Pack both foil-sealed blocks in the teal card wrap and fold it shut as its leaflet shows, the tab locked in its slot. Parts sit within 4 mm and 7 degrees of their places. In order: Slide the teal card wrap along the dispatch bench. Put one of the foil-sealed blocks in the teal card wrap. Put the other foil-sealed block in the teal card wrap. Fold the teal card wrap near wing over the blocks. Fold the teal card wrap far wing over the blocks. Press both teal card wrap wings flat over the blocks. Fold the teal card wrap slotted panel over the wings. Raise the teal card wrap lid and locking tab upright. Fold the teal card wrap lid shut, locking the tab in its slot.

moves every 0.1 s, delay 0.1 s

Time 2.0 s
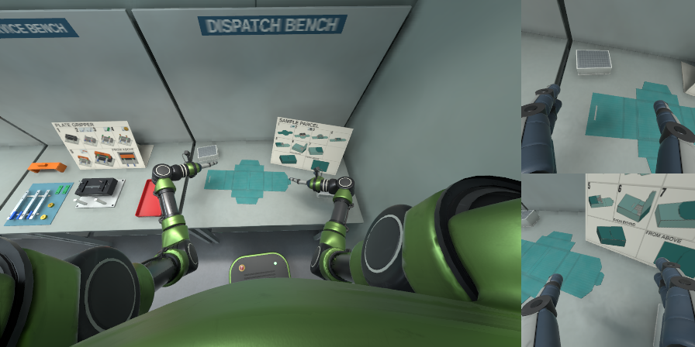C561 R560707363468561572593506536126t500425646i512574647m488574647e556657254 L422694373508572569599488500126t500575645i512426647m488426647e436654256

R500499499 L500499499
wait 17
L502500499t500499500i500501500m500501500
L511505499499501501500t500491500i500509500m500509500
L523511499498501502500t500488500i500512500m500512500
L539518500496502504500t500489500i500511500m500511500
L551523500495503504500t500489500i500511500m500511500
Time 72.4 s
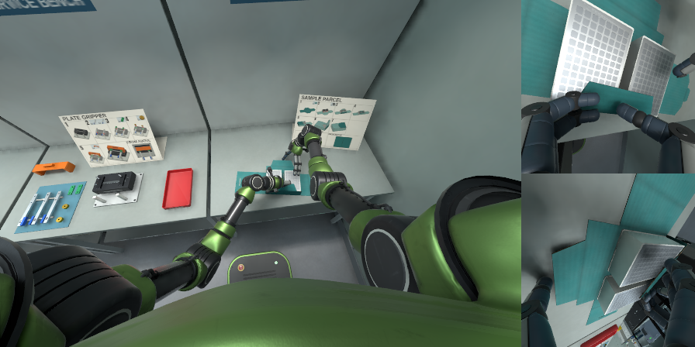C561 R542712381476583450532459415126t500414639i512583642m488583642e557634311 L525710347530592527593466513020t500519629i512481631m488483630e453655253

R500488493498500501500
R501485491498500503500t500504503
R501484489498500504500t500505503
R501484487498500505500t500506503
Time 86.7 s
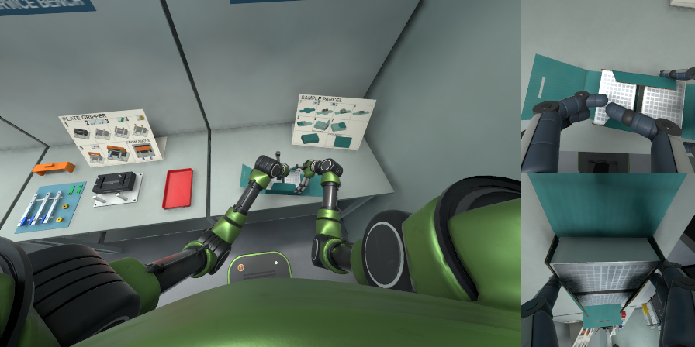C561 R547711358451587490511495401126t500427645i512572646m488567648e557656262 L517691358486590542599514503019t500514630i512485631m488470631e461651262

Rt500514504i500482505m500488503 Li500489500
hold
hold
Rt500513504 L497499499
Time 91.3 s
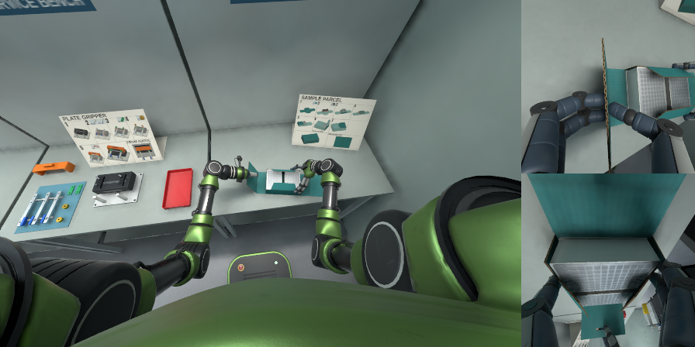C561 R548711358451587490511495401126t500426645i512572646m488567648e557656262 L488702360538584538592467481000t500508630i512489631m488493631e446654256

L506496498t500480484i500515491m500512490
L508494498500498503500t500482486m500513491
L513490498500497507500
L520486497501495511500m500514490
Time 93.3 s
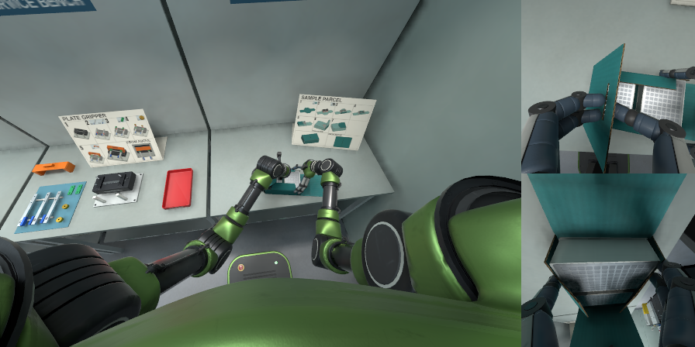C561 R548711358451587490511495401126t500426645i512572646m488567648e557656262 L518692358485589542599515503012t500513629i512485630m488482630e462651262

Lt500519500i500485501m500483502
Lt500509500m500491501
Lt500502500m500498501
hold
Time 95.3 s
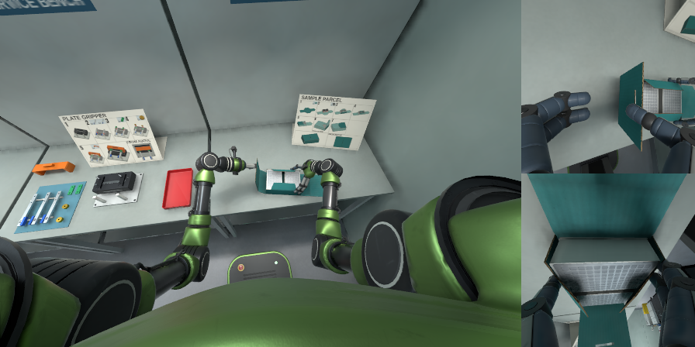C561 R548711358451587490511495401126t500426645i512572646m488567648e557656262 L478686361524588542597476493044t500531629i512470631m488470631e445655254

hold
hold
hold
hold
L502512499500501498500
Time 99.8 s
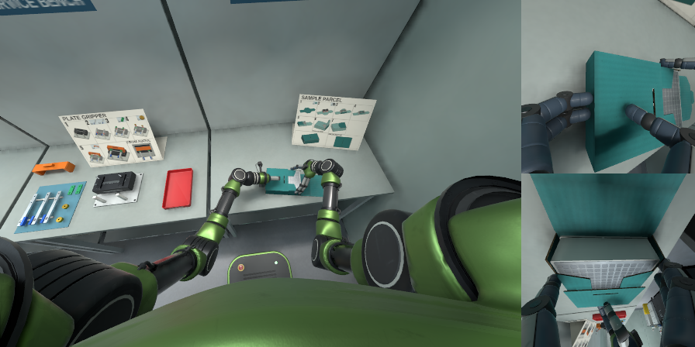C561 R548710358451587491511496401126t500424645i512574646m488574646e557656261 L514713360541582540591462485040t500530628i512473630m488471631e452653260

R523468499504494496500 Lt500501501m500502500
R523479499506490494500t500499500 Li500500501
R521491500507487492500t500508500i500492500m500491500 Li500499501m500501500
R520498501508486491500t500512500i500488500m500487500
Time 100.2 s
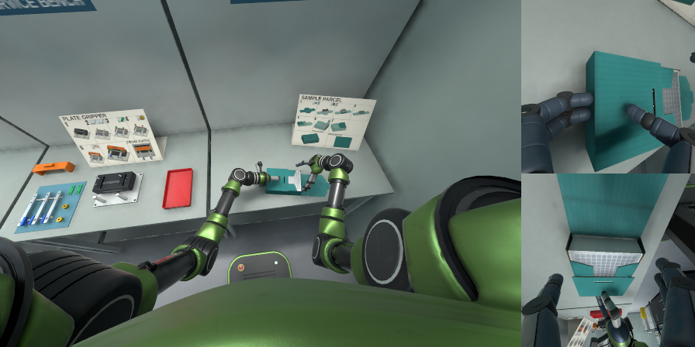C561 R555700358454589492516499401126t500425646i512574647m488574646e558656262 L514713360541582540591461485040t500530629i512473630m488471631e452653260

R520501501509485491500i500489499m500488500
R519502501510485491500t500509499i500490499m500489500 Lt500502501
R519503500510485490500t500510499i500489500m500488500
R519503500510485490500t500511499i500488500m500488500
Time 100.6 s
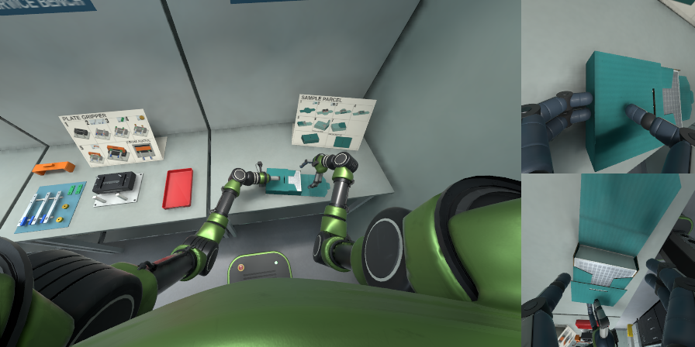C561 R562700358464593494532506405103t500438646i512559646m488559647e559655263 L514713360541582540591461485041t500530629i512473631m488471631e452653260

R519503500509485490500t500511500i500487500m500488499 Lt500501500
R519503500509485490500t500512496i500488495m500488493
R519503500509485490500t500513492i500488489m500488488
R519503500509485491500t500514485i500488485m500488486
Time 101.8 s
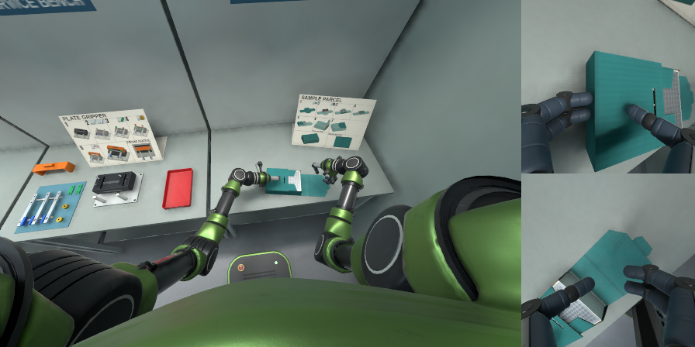C561 R581704360494599515576514437035t500475629i512527632m488527632e561655263 L514713360541582540591462485042t500531629i512473631m488471631e452653260

R519503500509485491500
R519503500509485491500
R519503500510485490500
R519503499510485490500
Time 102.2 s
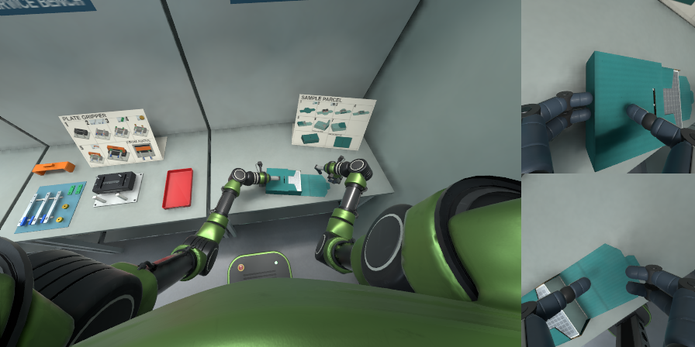C561 R588705361501597526588511454043t500469629i512530630m488530631e561655262 L514713360541582540591462485042t500531629i512473631m488471631e452653260

R518509499509486491500
R516519499507488492500
R511527500505492494500
R506529500
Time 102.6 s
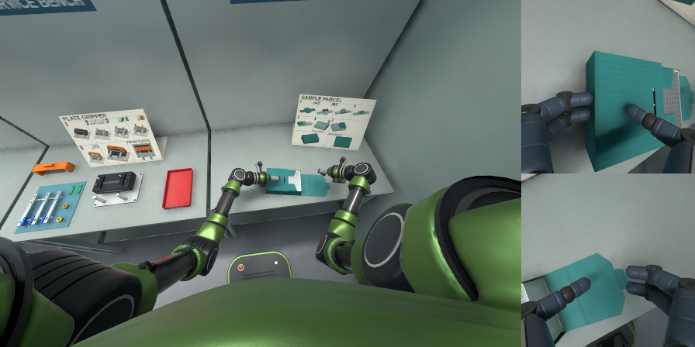C561 R594709361506593536595506469043t500469629i512530630m488530631e562655262 L514713360541582540591462485042t500531629i512473631m488471631e451653260

R502524499
hold
hold
hold
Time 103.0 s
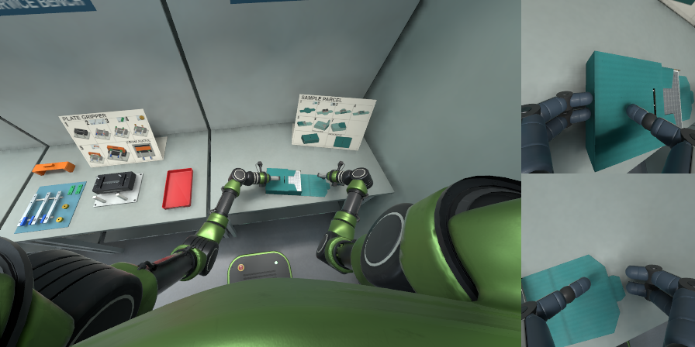C561 R595716361507593537596504471043t500469629i512530630m488530631e562655263 L514713360541582540591462485042t500531629i512473631m488471631e451653260

hold
R499504498
R499509497
R499514496500500501500
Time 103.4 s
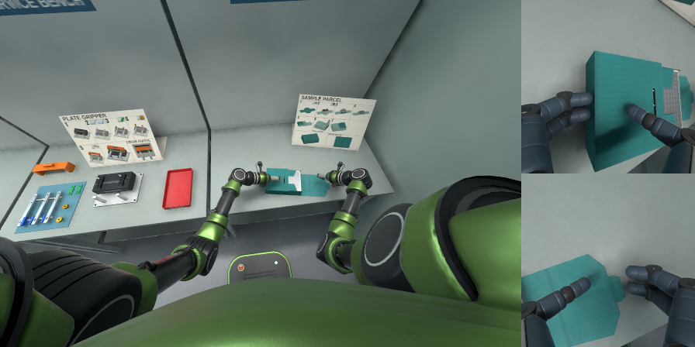C561 R595717361507593537596504471043t500469629i512530630m488530631e562655263 L514713360541582540591462485042t500531629i512473631m488471631e451653260

R499515496
R499513497
R498511498
R494506499
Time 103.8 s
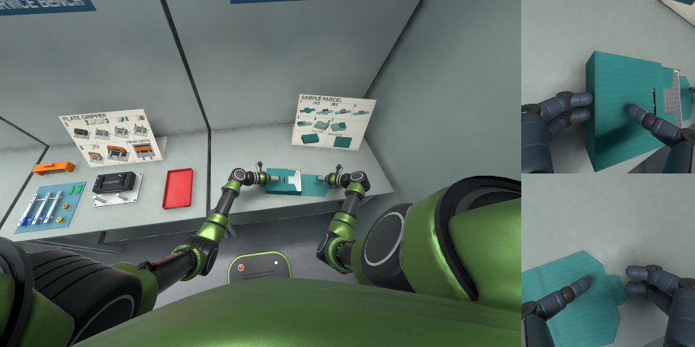C561 R595722360506593537596505471043t500469629i512530630m488530630e563655263 L514713360541582540591462485042t500531629i512473631m488471631e451653260

R490504500
R490503499
R493503499500500499500
R496502499498502495500m500499502
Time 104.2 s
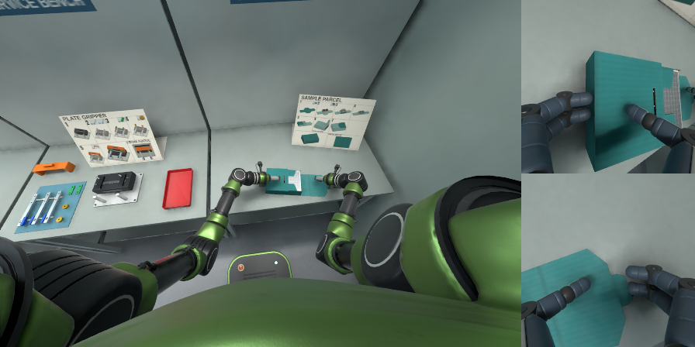C561 R593722361507593537596505471044t500469629i512530630m488531629e562655263 L514713360541582540591462485042t500531629i512473631m488471631e452653260

R496501500496505490500
R495500500495507486500m500498502
R494498501495507484500
R494497500496507485500m500496500
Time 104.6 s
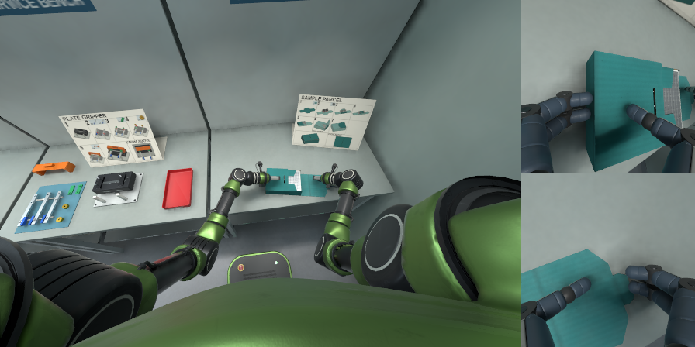C561 R593722361521592532594491466044t500471628i512530630m488534632e560656261 L514713360541582540591462485042t500531629i512473631m488471631e452653260

R494498500497505488500t500498501m500494499
R492499500498503494500t500497502m500493498
R490500500500501499500t500496502m500492497
R488501499502499505500t500495502m500491496
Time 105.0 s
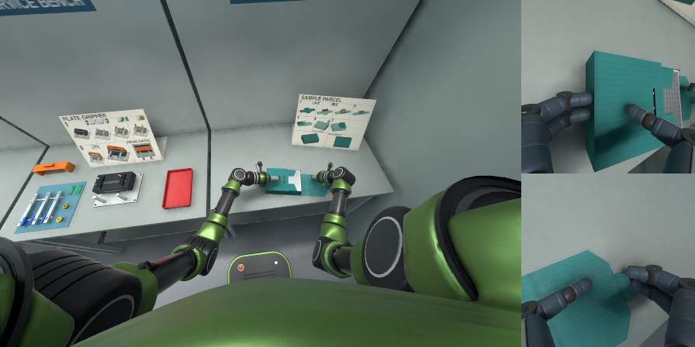C561 R592722361531591529591481463044t500471628i512530630m488535633e558656259 L513713360541582540591462485043t500531629i512472631m488471631e451653260

R486503498503497509500t500495502m500489495
R485504498503496511500m500486495
R484505497503496511500m500483494 L501501499
R486504498502497508500t500501500i500499500m500489499 Lt500499500i500503499m500504499
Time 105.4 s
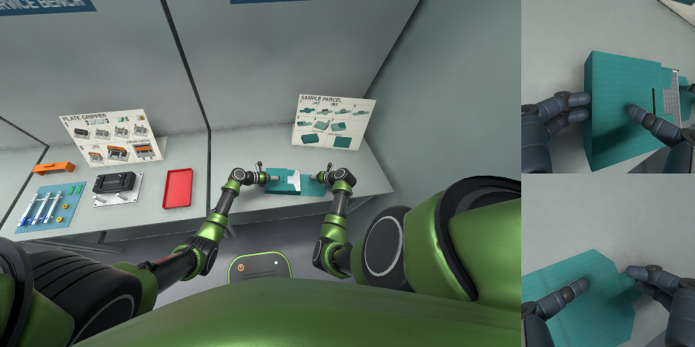C561 R589722362522592533593489466050t500468630i512530630m488542633e558656259 L513713361541582540591462485045t500531629i512470631m488468631e451653260

R489504498t500505498i500497499 Lt500497499i500505499m500507499
R492503498500500503500t500507497i500495499m500483498
R495502498
R502500498499502499500t500496502i500503501m500479496
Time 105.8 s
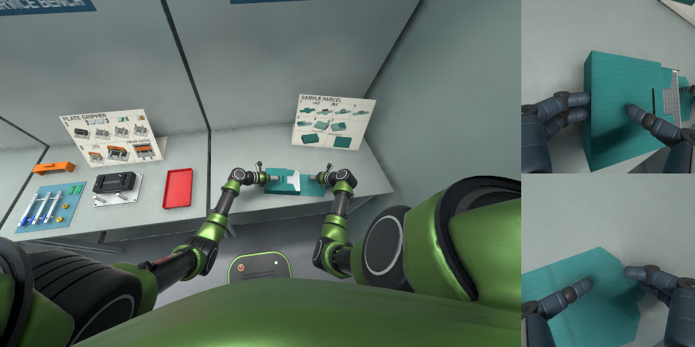C561 R587722362517592534595494468045t500474627i512526630m488548634e559656259 L513713361541582540591462485044t500530628i512470631m488468631e451653260

R509498497498503496500m500476494
R512497497500502499500t500495502m500473493
R512497497502499505500m500474491
R511498497504497511500m500477491
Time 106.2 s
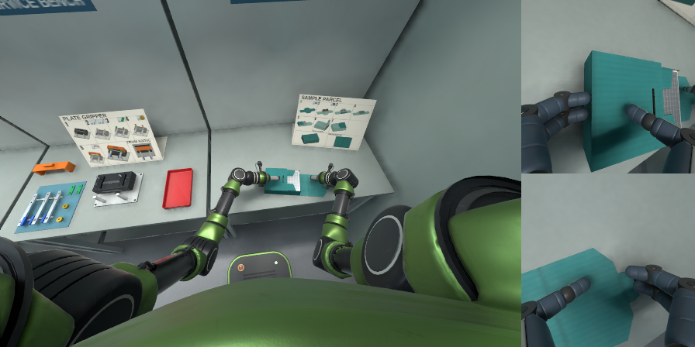C561 R591722361519592533594492467046t500469630i512530631m488535632e559656260 L513713361541582540591462485044t500530628i512470631m488468631e452653260

R510499498504496513500m500480492
R507499498503497510500m500483493
R503500499502498506500
Rm500490496
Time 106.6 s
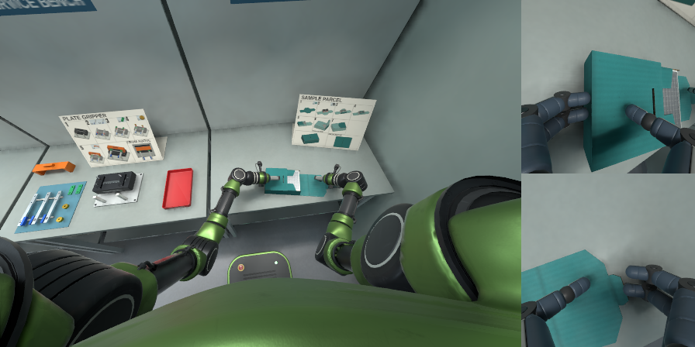C561 R593721361507593537596504471041t500469630i512530631m488523627e562656262 L513713361541582540591462485044t500530628i512470631m488468631e451653260

Rm500493498 Lm500506499
Rm500495500 Lt500499500
Rm500496501 Li500504499
Rm500498501
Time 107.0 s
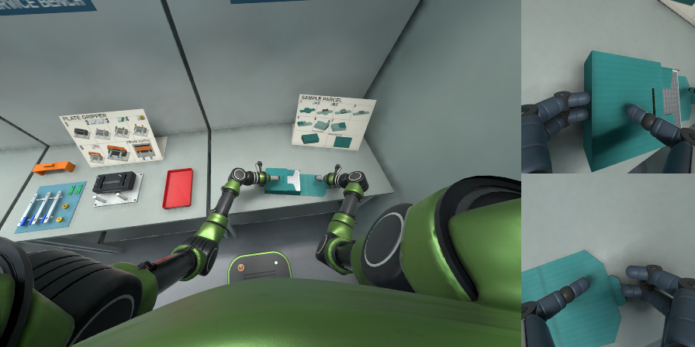C561 R593721361506592538596505471040t500469630i512530631m488523627e562656262 L513713361541582540591462485044t500530628i512470631m488468631e452653260

Rm500498501
Rm500499501
Rm500500501
Rm500500501
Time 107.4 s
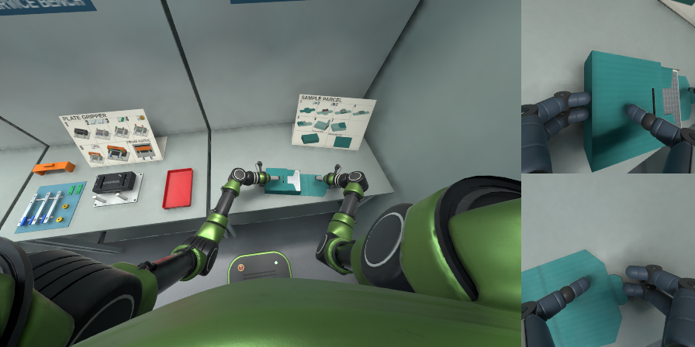C561 R593721361506592538596505471042t500469630i512530631m488526630e562655262 L513713360541582540591462485043t500530628i512470630m488468631e452653260

Rm500500501
R499499499 Lt500500501i500503500m500504500
Rm500499500
Rm500500499 Li500502500
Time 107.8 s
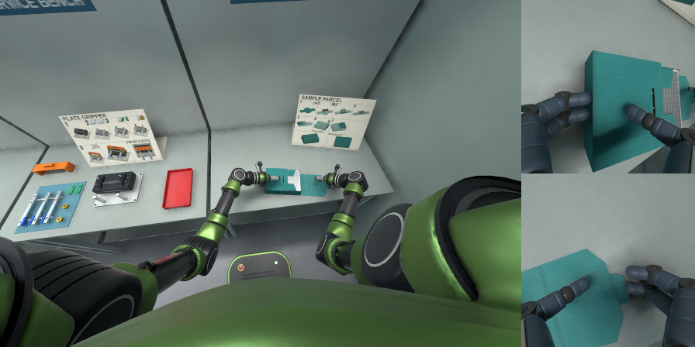C561 R593721361506592538596505471043t500469630i512530631m488528631e562656262 L513713360541582540591462485043t500530629i512471631m488469631e452653260

hold
R500497499 Lt500501501i500501500
R501495500m500499499 Lm500503500
R503496500m500499499 Lt500501500
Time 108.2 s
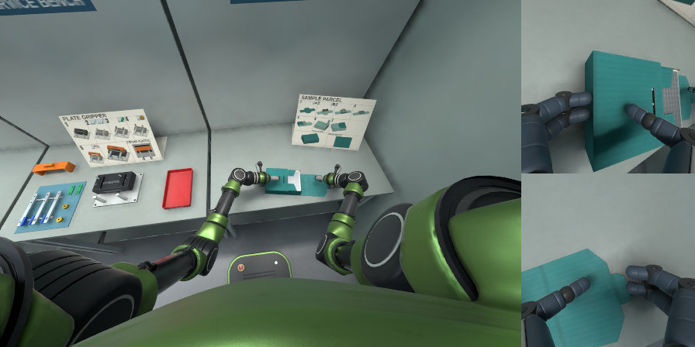C561 R593721361506592538596505471043t500469630i512530631m488529631e562656262 L513713360541582540591462485043t500531629i512472631m488470631e451653260

R504498499499500500500
R504500499 Lm500502500
Rm500501501
hold
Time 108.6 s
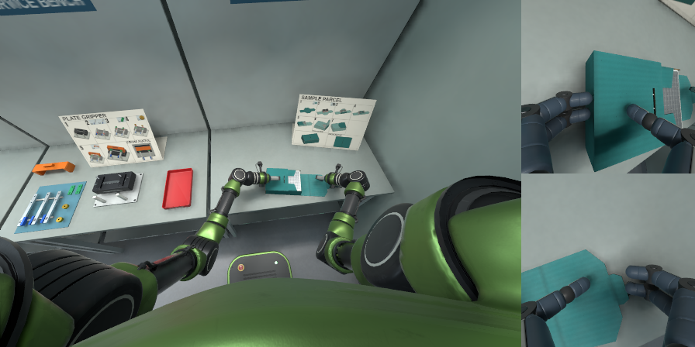C561 R594721361506593537596505471043t500469630i512530631m488529630e562655263 L514713360541582540591462485043t500531629i512472631m488470631e452653260

R500499499
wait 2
R500502499
R500505499501500499500
R496505500
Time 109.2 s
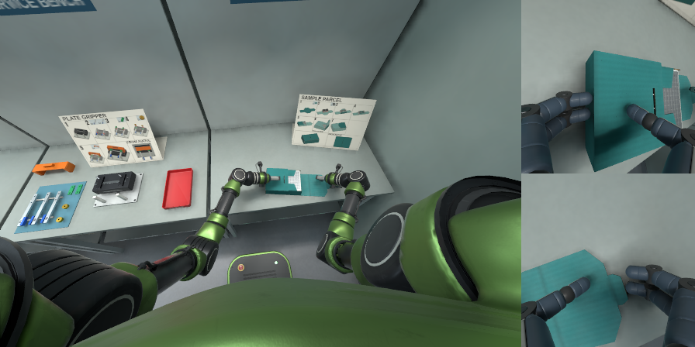C561 R595721361506593537596505471044t500469630i512530631m488530631e563655263 L514713360541582540591462485043t500531629i512472631m488470631e452653260

R492503500
R492500500
R494500499500501499500
R496500499498502495500
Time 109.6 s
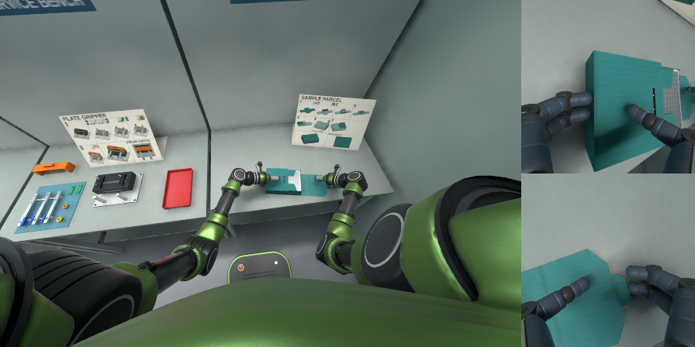C561 R593722361507592537596504471045t500469630i512530631m488532631e562655262 L513713360541582540591462485043t500531629i512472631m488470631e451653260

R497499500496505490500m500497499
R496498501495506485500
R495496501495508483500m500496499
R493495501496507485500m500495499
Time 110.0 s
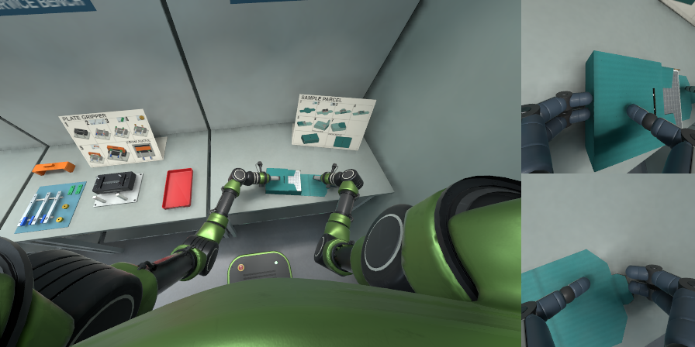C561 R593722361519592533594492467045t500469630i512530631m488533631e560656261 L513713360541582540591462485043t500531629i512472631m488470631e451653260

R493495500497505488500
R492497500499503494500m500495498
R491498500500500499500m500494498
R489501499502498505500m500493497
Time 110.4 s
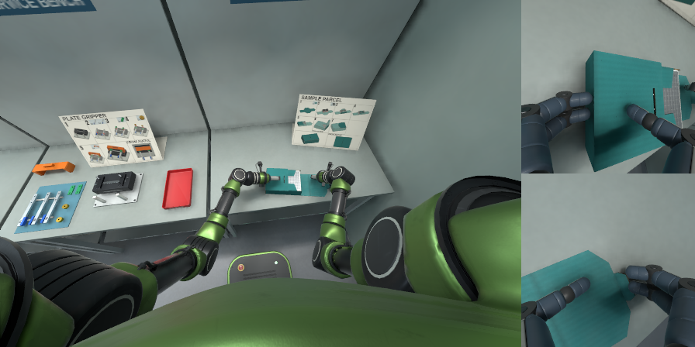C561 R591721361532590529591480463045t500469630i512530631m488533632e558656259 L513713360541582540591462485043t500531629i512472631m488470631e451653260

R487503499503496510500
R486505498503496512500m500491498
R486506498503496512500m500489498
R488507497m500487499
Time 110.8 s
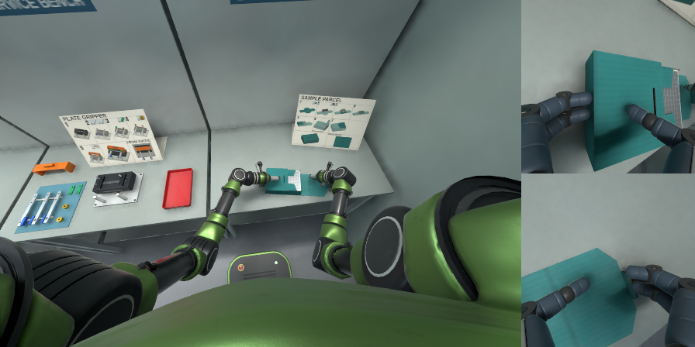C561 R588720362523592532593489466046t500469630i512530631m488535629e558656259 L513713361541582540591462485043t500531629i512472631m488470631e452653260

Rm500490500
hold
R500499499m500498501
R507497499500501497500m500501501
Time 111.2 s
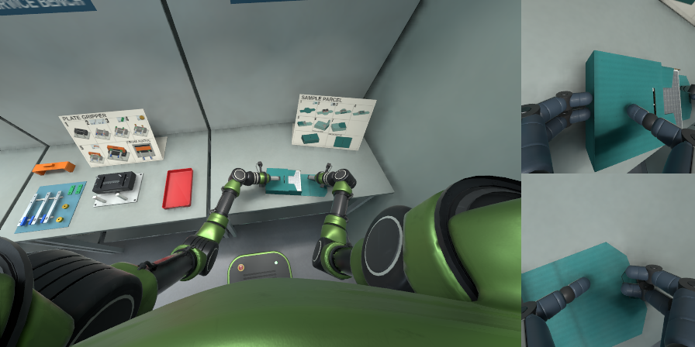C561 R586722361517593534594494467040t500469630i512530631m488522629e558656258 L514713360541582540591462485043t500532629i512472631m488471631e452653260

R513495499499502495500m500503501
R516495499500501498500m500505501
R515496498502498505500m500506502
R514498498503496510500m500505501
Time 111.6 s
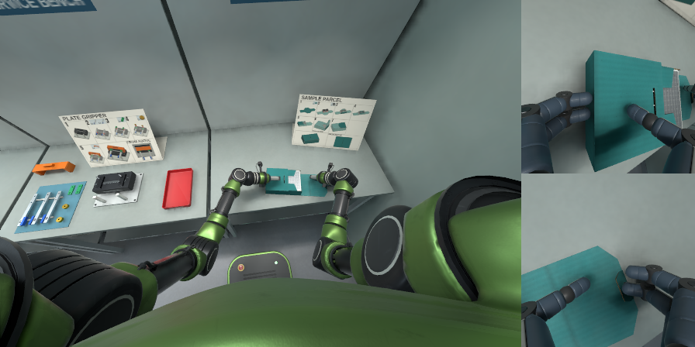C561 R589721361520592533594492466042t500469630i512530631m488525630e558656259 L514713360541582540591462485043t500532629i512472631m488471631e452653260

R512498498504495512500
R509499498503496509500m500502500
hold
R502499499501499502500
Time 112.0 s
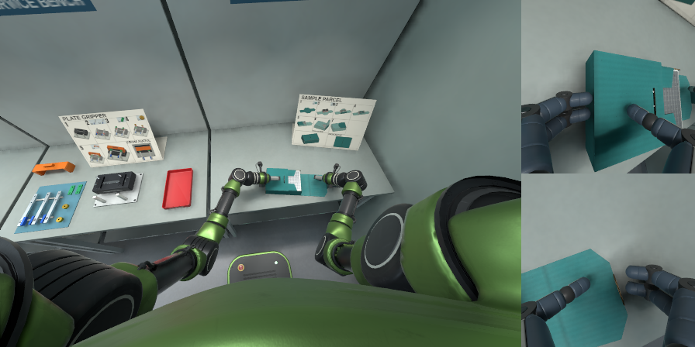C561 R593721361508592537596504471043t500469630i512530631m488529631e561656261 L513713360541582540591462485043t500532629i512472631m488471631e451653260

hold
hold
R499499499
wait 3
R497503499500500501500
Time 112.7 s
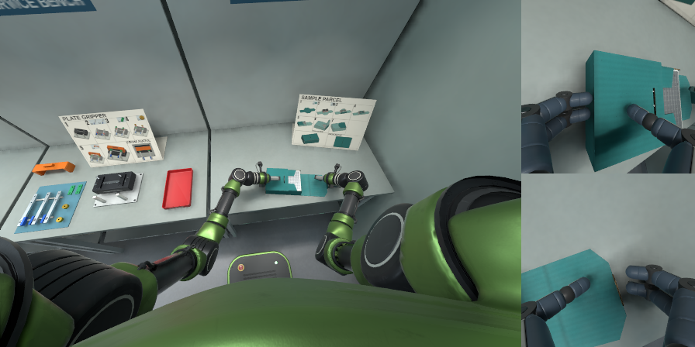C561 R593720361507592538596505471044t500469630i512530631m488530631e562656262 L514713360541582540591462485043t500532629i512472631m488471631e451653260

R494506498500500502500
R492506499
R491503499
R490501500
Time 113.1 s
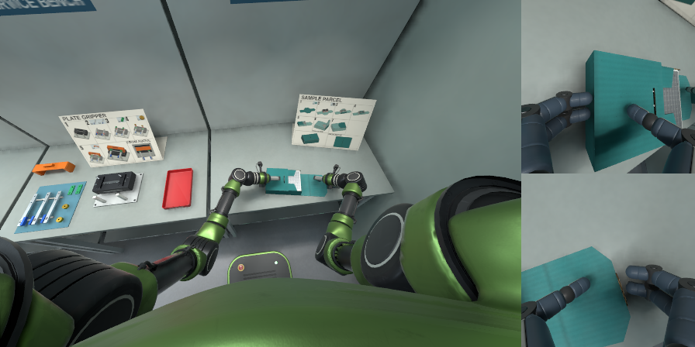C561 R591722361505592538596506471044t500469630i512530631m488530630e561656262 L514713360541582540591462485043t500532629i512472631m488471631e451653260

R490501499
R492500499
hold
R497494499
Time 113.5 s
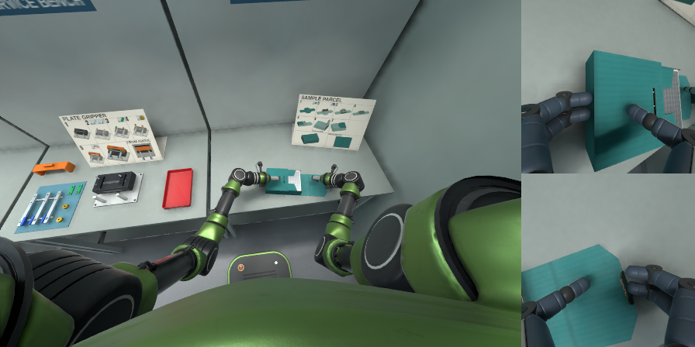C561 R589722361505592538596506471044t500469630i512530631m488531630e561656261 L514713360541582540591462485043t500532629i512472631m488471631e451653260

R498488499
R497481499500499501500m500497500
R496475499501499502500
R494471498501498504500m500496499
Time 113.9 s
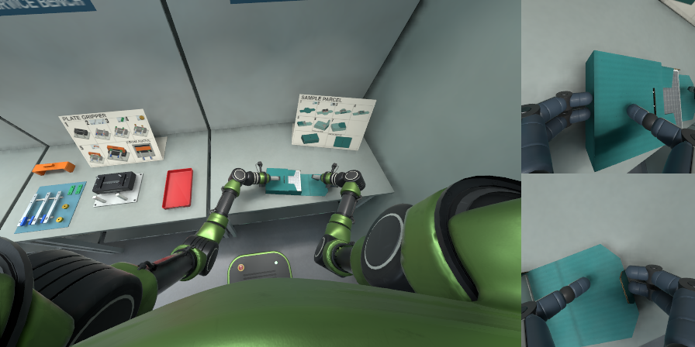C561 R588717361504593538596507472045t500469630i512530631m488533632e560656260 L513713360541582540591462485043t500532629i512472631m488470631e451653260

R491467498502497506500m500495499
R486467499503496509500
R481468499503496510500m500494498
R475471499503496511500m500493498
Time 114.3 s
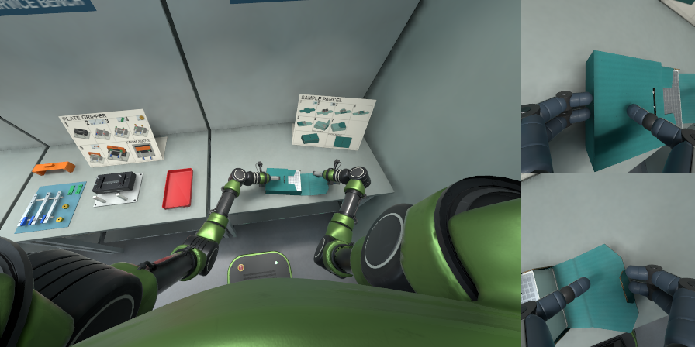C561 R585707361496591540596515476046t500469630i512530631m488534632e560656260 L513713360541582540591462485043t500532629i512472631m488470631e451653260

R470475500503496511500m500491498
R465481500503496510500m500491498
R465487499m500492498
R472498491501495502500
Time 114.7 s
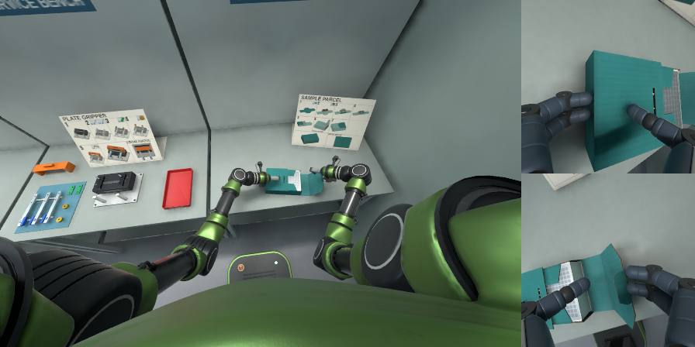C561 R577700361486590542595524480044t500469630i512530631m488529629e559656259 L513713360541582540591462485043t500532629i512472631m488470631e451653260

R482507482499493497500t500504500i500496500m500495502
R492513473498490494500t500505500i500495500m500498504
R497516469498489493500t500505500i500495500m500506505
R498518467498489493500t500505500i500495500
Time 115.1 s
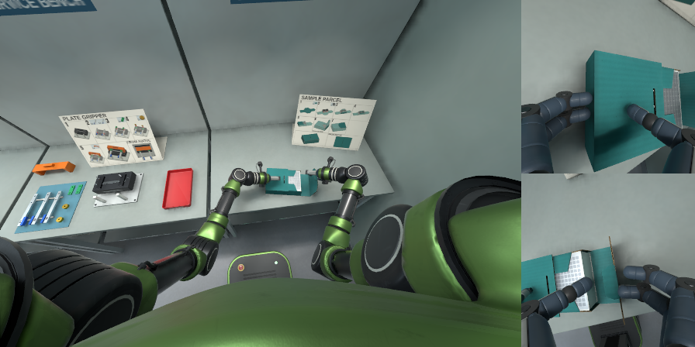C561 R572700357486590541597521488032t500473630i512526631m488518624e557656256 L514713360541582540591462485043t500532629i512472631m488470631e452653260

R498519468498490493500t500505500i500495500
R498518476498493495500t500505500i500495500
R497516484t500505500i500495500
Rt500505500i500500499 Lt500498500i500501499m500504499
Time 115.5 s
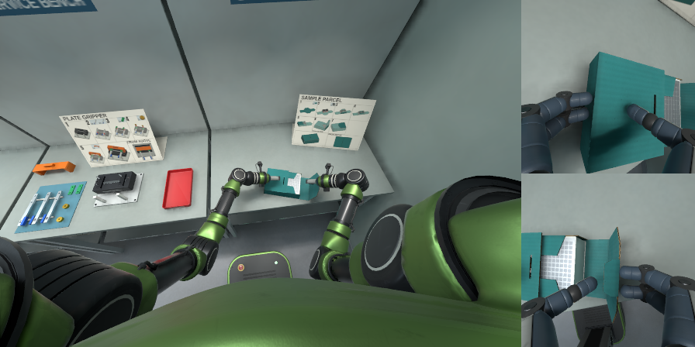C561 R572704348489592537599513497027t500479630i512521631m488525628e555657252 L513713361541582540591462485044t500532629i512472631m488469631e452653261

Rt500505500i500502500 Lt500496499i500502499m500506498
Rt500505500i500502500
Rt500505500 Lt500497500m500505499
Rt500505500 Lt500499500m500504499
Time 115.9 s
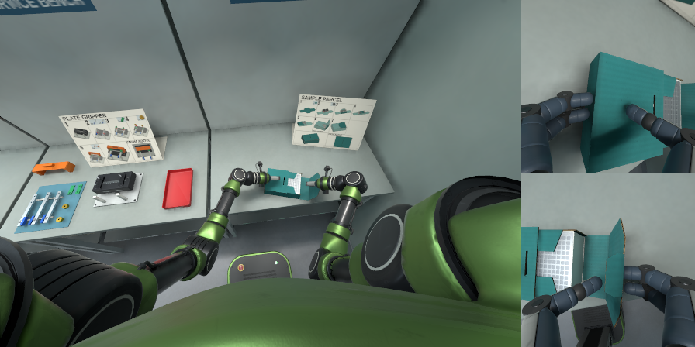C561 R571705347489592537599513498023t500485630i512522631m488527630e554657250 L514713360541582540591462485042t500530628i512474630m488469631e452653260

Rt500505500 Li500499500
Rt500505500 Lt500501500
Rt500505500 Lm500503500
Rt500501500 Lt500501501
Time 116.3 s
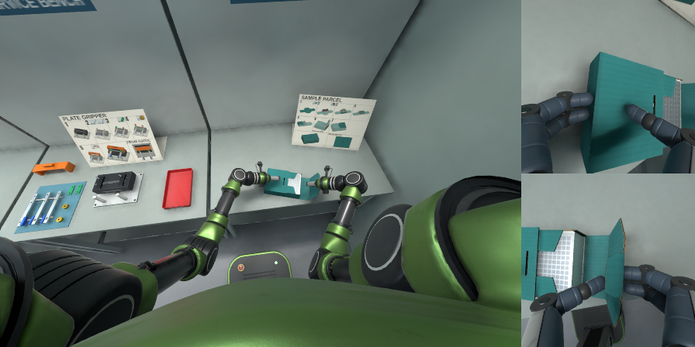C561 R572705347489592538599513498016t500492630i512523631m488527630e554657250 L514713360541582540591462485042t500531628i512473630m488469631e452653260

Rt500503497i500496498m500496499
Rt500509492i500490496m500491497
R498498499t500515487i500486493m500486494
R492493500500501497500i500487494m500488495
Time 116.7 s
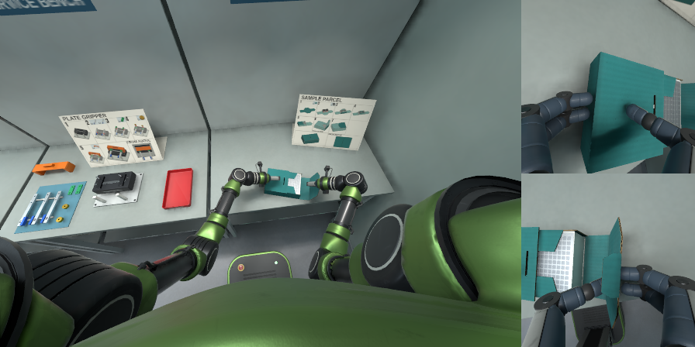C561 R572705347489592538599513498004t500498624i512517628m488521628e554657250 L514713360541582540591462485042t500531629i512473630m488470631e452653260

R484487500500502493500t500510494i500487495m500490496
R474481500500504489500t500509495m500494499
R467479500499505487500t500510495i500486494
R459482500499506485500t500511493i500485493m500493498
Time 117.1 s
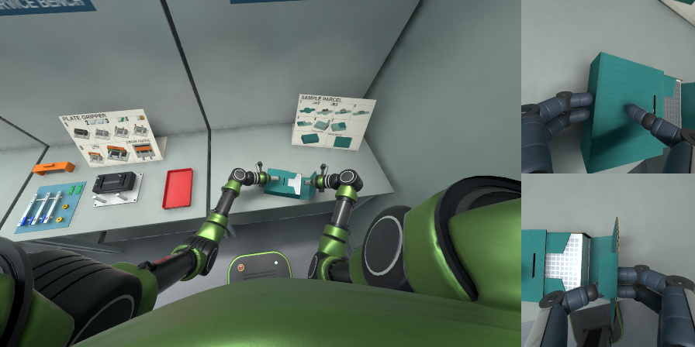C561 R567701347497593537600505495000t500501624i512517629m488514626e553657247 L513713360541582540591462485043t500531629i512473630m488470631e451653260

R455486501499506485500i500484492m500492497
R457491501500505487500t500512491m500490496
R464495501500503491500t500510493i500488494m500492497
R476498500t500504497i500496498m500496499
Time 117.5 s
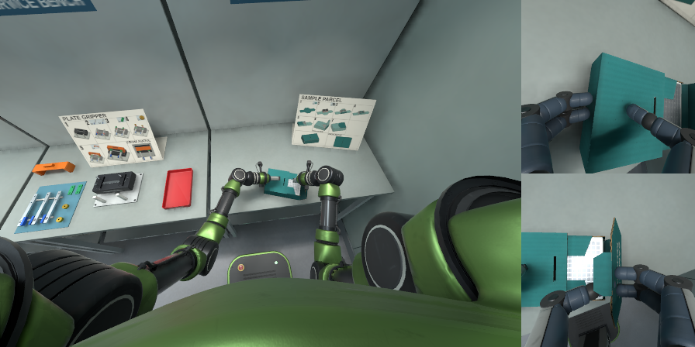C561 R554697348515592536599488488000t500500626i512516630m488516627e553656242 L514713360541582540591462485043t500531629i512473630m488470631e452653260

R487500499500501498500t500500499i500501500m500499500
Rt500499499i500502500m500501500
Rt500498498i500504499m500502499
Rt500497499i500505500m500503500
